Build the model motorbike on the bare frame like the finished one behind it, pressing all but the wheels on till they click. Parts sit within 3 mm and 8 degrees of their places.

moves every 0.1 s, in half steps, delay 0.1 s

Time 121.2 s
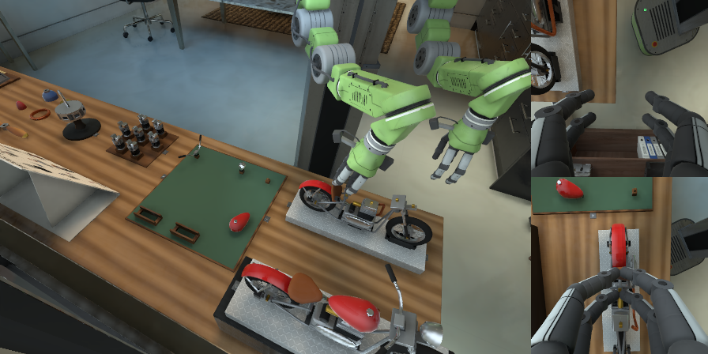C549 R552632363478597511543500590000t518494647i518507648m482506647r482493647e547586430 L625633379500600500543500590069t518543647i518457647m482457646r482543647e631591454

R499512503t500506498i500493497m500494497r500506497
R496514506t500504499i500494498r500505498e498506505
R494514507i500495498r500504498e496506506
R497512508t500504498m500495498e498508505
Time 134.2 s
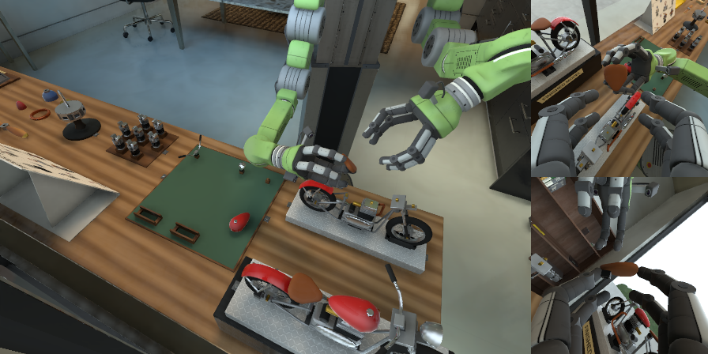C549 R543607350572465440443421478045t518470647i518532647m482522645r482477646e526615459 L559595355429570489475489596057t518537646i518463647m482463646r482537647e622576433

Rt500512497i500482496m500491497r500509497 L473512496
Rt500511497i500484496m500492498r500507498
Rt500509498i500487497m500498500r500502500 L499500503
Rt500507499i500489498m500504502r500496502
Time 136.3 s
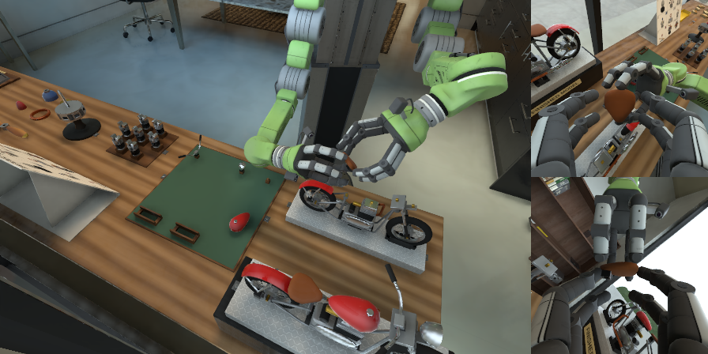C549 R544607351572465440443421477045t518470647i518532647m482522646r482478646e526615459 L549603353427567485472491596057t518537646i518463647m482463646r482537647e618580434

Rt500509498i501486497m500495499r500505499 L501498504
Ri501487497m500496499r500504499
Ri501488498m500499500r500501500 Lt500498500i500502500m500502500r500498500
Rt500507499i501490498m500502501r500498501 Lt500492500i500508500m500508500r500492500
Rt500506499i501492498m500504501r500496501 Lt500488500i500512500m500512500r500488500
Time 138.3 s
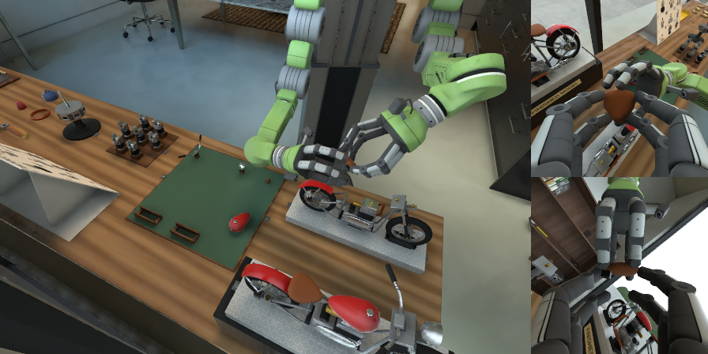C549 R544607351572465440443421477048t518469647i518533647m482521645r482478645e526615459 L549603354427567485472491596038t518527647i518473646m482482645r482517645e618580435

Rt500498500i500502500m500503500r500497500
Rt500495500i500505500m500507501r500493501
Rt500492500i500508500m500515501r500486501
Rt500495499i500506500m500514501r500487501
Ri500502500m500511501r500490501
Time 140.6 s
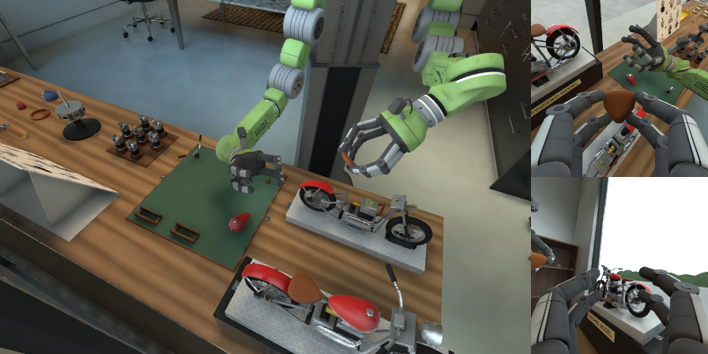C549 R496610346530454416406503465053t518466647i518535646m482534646r482465647e520614459 L549603354427567485472491596038t518527646i518473646m482482645r482518645e618580434

R428502470507516431500
R432502469504518432500
R434504468499520432500i500499500
R438506468495524433500
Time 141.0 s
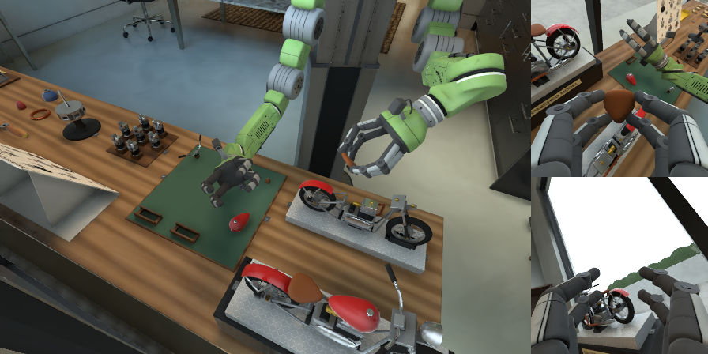C549 R479611339495450413417550476053t518466647i518535646m482534646r482466647e519613455 L549603354427567485472491596038t518527646i518473646m482482645r482518645e618580434

R440506472494526434500
R443508475493528432500
R447508475491528433500 L503500503499502498500
R453508478490528435500 L502506506497506493500
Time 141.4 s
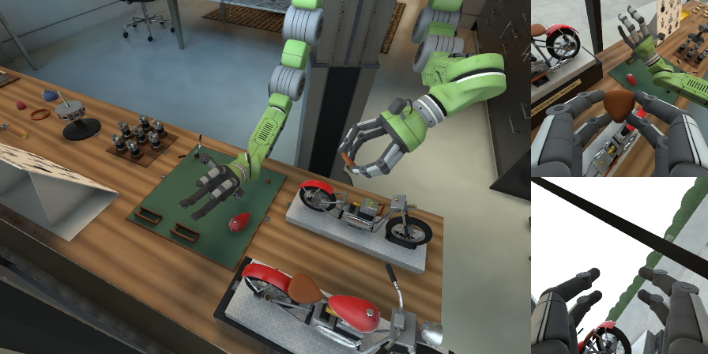C549 R465613333455458421448584485052t518466647i518534646m482534646r482466647e521610448 L549603354428567485472492596038t518527646i518473646m482482645r482518645e618580434

R456508481488528436500 L504514509494512485500
R461510483487530434500 L504518511495514481500
R468510485487530434500 L504520511494518479500
R476512488487528434500 L505528513494524472500
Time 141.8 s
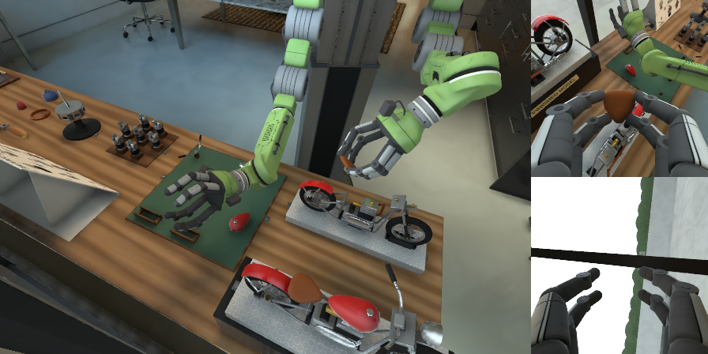C549 R454617330425480437489598482052t518466647i518534646m482534646r482466647e522605440 L550607355436576489482499598038t518527646i518473646m482482645r482518645e616579433

R481514490488526436500 L507536517494528468500
R488518492490524435500 L507540519493530466500
R496522495491524433500 L505540517493532466500
R506528498495522431500 L505540517495534465500
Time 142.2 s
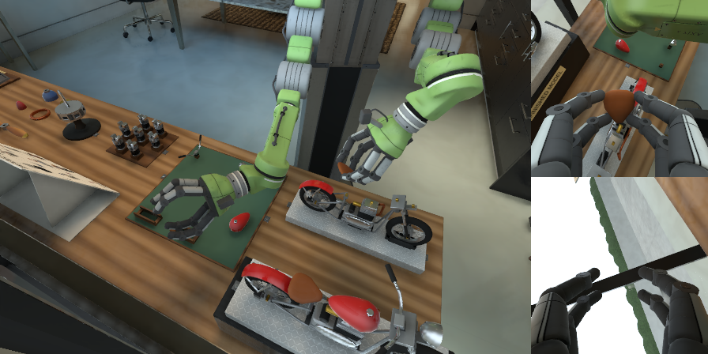C549 R450622328413515453531591472052t518466647i518534646m482534646r482466647e523597432 L551616359455589498505505600038t518527646i518473646m482482645r482518645e611576430

R515532501497520431500 L507542517498536467500t500487496i500519494m500505499r500495499
R526536505498518430500 L506540515500536468500t500485495i500521493m500507498r500493498
R533540513500518429500 L505534513502532471500t500484494i500523492m500509497r500491497
R540544521503518430500 L504528511501528476500
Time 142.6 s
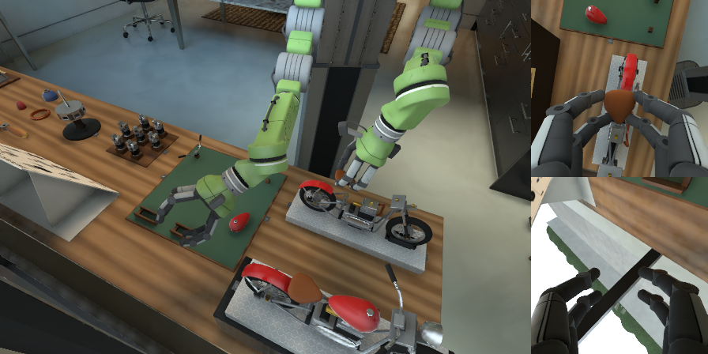C549 R455632330426557465567564463052t518466647i518534646m482534646r482466647e521589427 L552626362478597507532501595037t518526646i518473646m482482645r482517645e604572425

R548546530505518431500 L504526509502526478500t500486496i500520494m500506499r500495499
R554550545511520434500 L505522507501518487500t500489496i500517495m500502499r500498499
R556554555513524435500 L504522505500508494500
R558552565515528438500 L504522505t500488497
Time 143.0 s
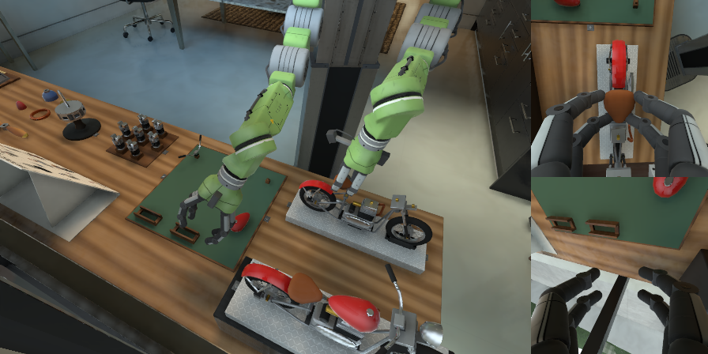C549 R467644338459589478584528454052t518466647i518534646m482534646r482466647e517584426 L553632363490599510545495589038t519527646i518473646m482482645r482518645e599571423

R558548572519530443500 L501520504
R557544574520532447500 L501512502500500500500
R550536568519530454500
R536536548514522471500
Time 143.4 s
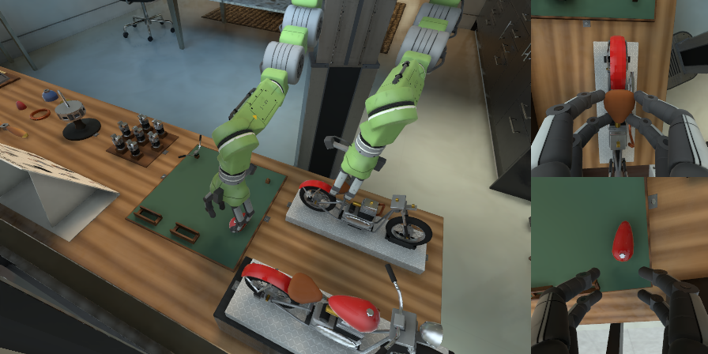C549 R480654353493600496578503438052t518466647i518534646m482534646r482466647e513584428 L553634363491599510545495589038t519527646i518473646m482482645r482518645e599572423

R516534526509512486500
R507520512
hold
hold
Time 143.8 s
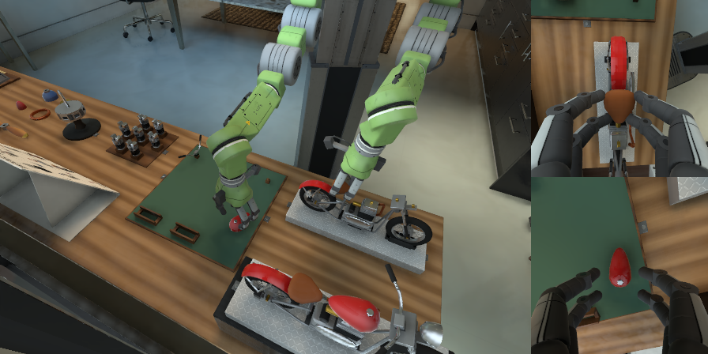C549 R483659356500600500575500434052t518466647i518534646m482534646r482466647e513585427 L553635363491599510545495589038t519527646i518473646m482482645r482518645e599572423

hold
hold
L503498503498500501500
hold
L503502503
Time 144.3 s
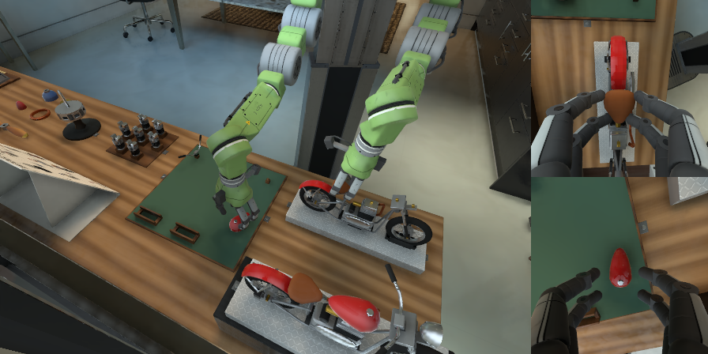C549 R483659356500600500575500434052t518466647i518534646m482534646r482466647e513585427 L553635363491599510545495589038t519527646i518473646m482482645r482518645e599573423

L503504503
L503506503
L503506501
hold
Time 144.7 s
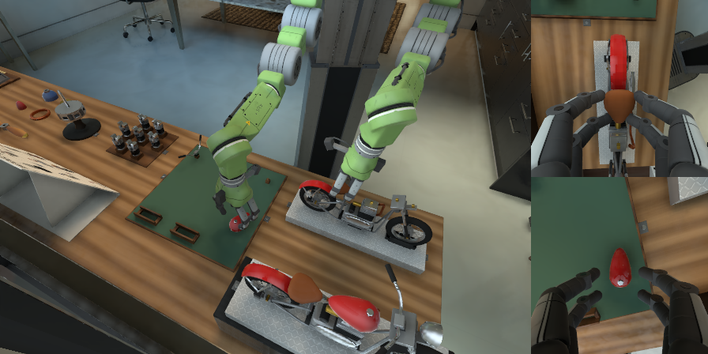C549 R483659356500600500575500434052t518466647i518534646m482534646r482466647e513585427 L553636363491599510545496589038t519527646i518473646m482482645r482518645e599573423

hold
L501498504
hold
hold
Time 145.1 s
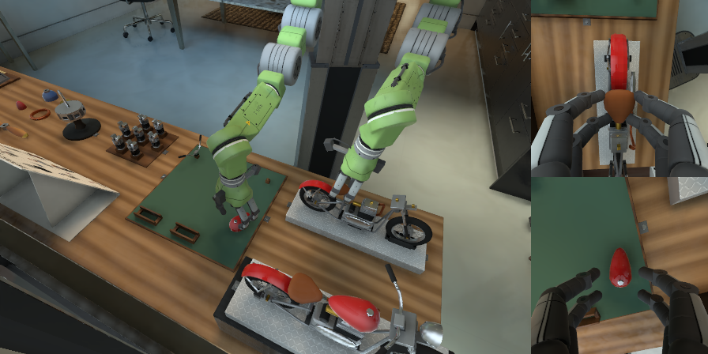C549 R483659356500600500575500434052t518466647i518534646m482534646r482466647e513585427 L553636363491599510545496589038t519527646i518473646m482482645r482518645e599573423

L503500503
L501502504
L501504504
hold
L503500503
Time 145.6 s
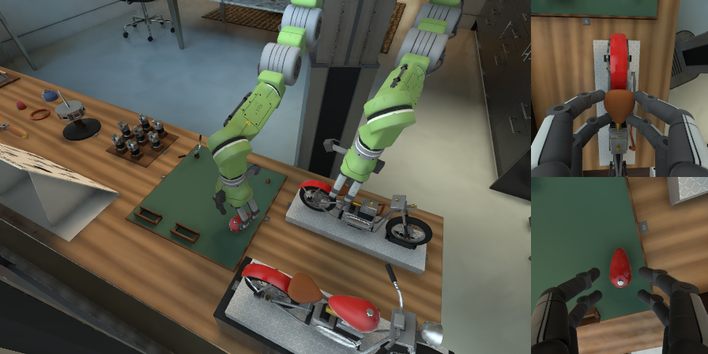C549 R483659356500600500575500434052t518466647i518534646m482534646r482466647e513585427 L553637363491599510545495589038t519527646i518473646m482482645r482518645e599574423

L503500503
hold
hold
hold
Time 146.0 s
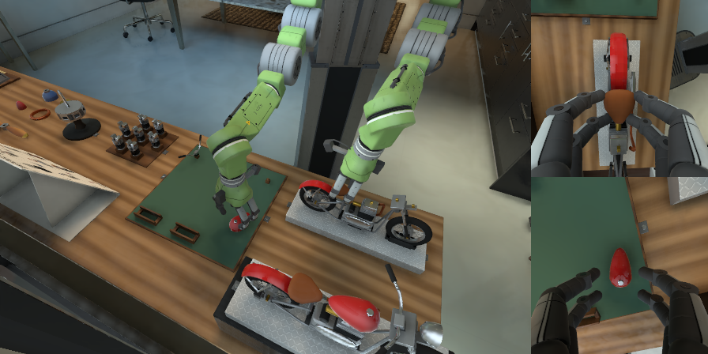C549 R483659356500600500575500434052t518466647i518534646m482534646r482466647e513585427 L553637363491599510545496589038t519527646i518473646m482482645r482518645e599574423

hold
L503500503
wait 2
Lt500491497i501513496
Lt500497499i500505499m500501500r500499500
Lt500501500i500499500m500499500r500501500
Lt500501500i500499500r500502500
Lt500502500i500498500m500498500r500502500
Lt500502500i500498500m500497500r500503500
Lt500506500i500495500m500491501r500508501
Lt500511500i500490500m500484501r500516501
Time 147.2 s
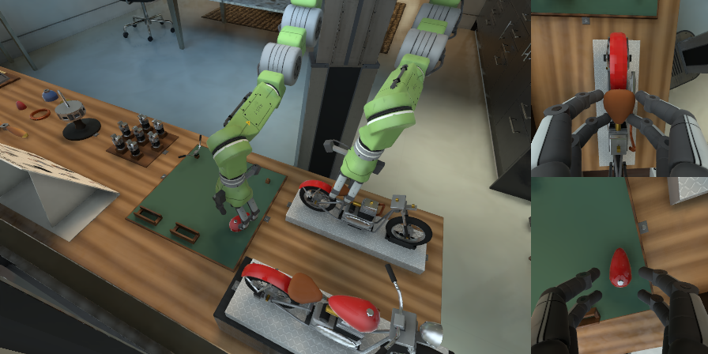C549 R483659356500600500575500434052t518466647i518534646m482534646r482466647e513585427 L553638363491599510545495589044t519530646i518470646m482479645r482521645e600574423

Lt500508500i500492500m500485501r500516501
Li500495500m500489501r500512501
hold
Lm500497500
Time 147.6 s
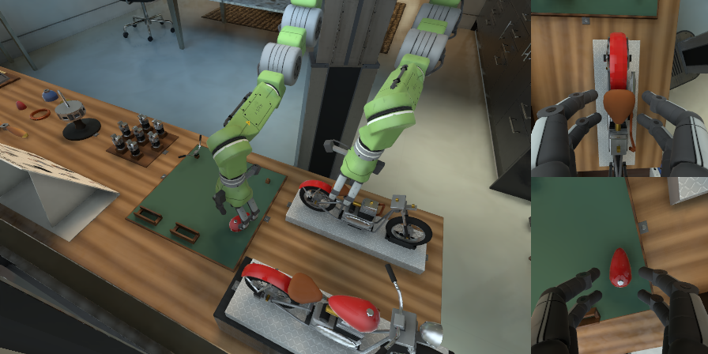C549 R483659356500600500575500434052t518466647i518534646m482534646r482466647e513585427 L553638363491599510545495589061t519538646i518462646m482464646r482537646e600574423

Lm500498500
hold
hold
L501484504499500503500
L501470504500498504500e505498502
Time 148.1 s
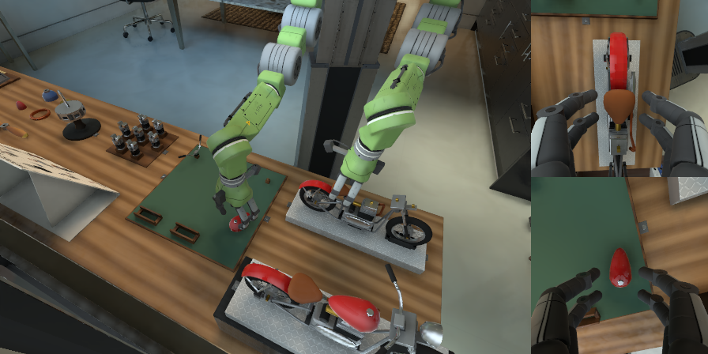C549 R483659356500600500575500434052t518466647i518534646m482534646r482466647e513585427 L553636363490599509545496589061t519538646i518462646m482462646r482538646e600574424

L504474505501496514500e516508502
L502484506502496523500
L501492504502498516500
hold
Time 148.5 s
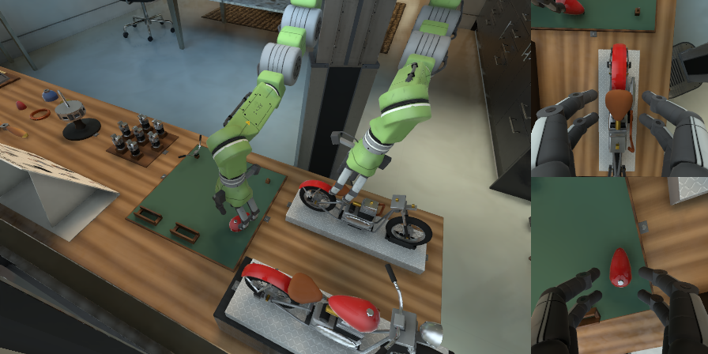C549 R483659356500600500575500434052t518466647i518534646m482534646r482466647e513585427 L553632363478597510543500590061t519538646i518462646m482462646r482538646e604576425

hold
hold
R501498502 L501498504
hold
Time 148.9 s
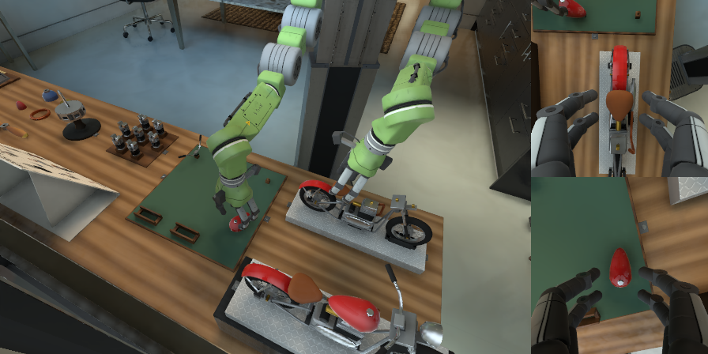C549 R482659356500600500575500434052t518466647i518534646m482534646r482466647e512585427 L553632363478597510543500590061t519538646i518462646m482462646r482538646e604576425

Lt500495500i500505500m500505500r500495500
hold
Lt500495500i500505500m500505500r500495500
Lt500495500i500505500m500505500r500495500
Lt500495500i500505500m500505500r500495500
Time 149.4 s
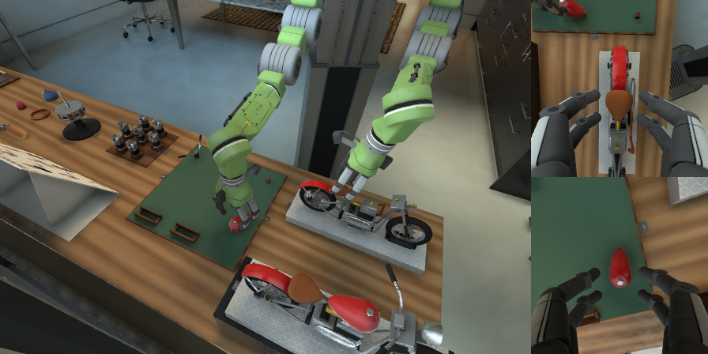C549 R483659356500600500575500434052t518466647i518534646m482534646r482466647e512585427 L553632363478597510543500590051t519533647i518466646m482466646r482533647e604576425

Lt500495500i500505500m500505500r500495500
Lt500495500i500505500m500505500r500495500
Lt500495500i500505500m500505500r500495500
Lt500495500i500505500m500505500r500495500
